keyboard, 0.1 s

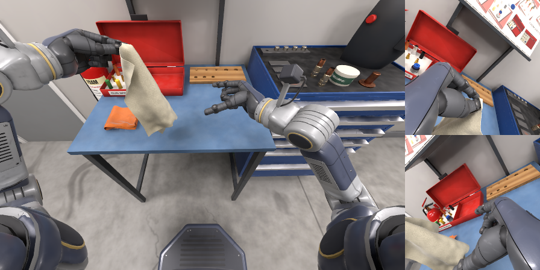R 28 260 336, -93 30 20, 21 0 98, 72, tips 15 -12 123, 15 105 124, 6 44 76, -10 40 66, -21 39 60. L -183 149 371, 88 26 41, 42 0 -91, 0, tips 16 -39 125, 18 -53 126, 7 -45 63, -10 -43 56, -22 -42 51. Base. Head 0 52. Camera 1340, 0 79 61, 100 0 0

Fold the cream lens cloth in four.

-
